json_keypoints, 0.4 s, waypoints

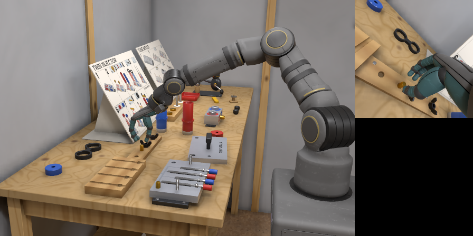R 584 -155 54, -1 0 -100, 98 -18 -1, 22, tips 12 22 104, 20 56 105, 5 57 105. Base. Camera 218 947 476, 21 -93 -29, -97 -23 2
{"arm": {"points": [584.9, -155.3, 173.6, 563.5, -151.3, 53.8, 604.4, -158.9, 53.4], "thumb": [12.3, 22.2, 104.3], "index": [20.2, 56.2, 105.2], "middle": [5.0, 56.5, 104.7]}, "base": [0.0, 0.0, 0.000]}

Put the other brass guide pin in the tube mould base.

{"arm": {"points": [583.3, -154.7, 151.0, 562.4, -151.2, 31.0, 603.7, -158.7, 31.0], "thumb": [12.3, 21.7, 104.2], "index": [20.2, 56.3, 105.2], "middle": [4.9, 56.6, 104.7]}, "base": [0.1, 0.1, 0.000]}
